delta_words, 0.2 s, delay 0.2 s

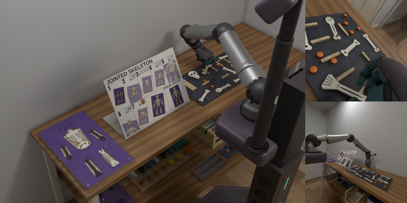R 299 1311 1806, 1 99 17, 92 5 -38, 11, tips 17 29 107, 18 65 108, 6 43 74, -10 41 66, -21 39 59. Base. Camera 1364, 0 66 75, 100 0 0

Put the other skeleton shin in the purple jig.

R right 4 down 7t500500500m500501499r500500500l500500500
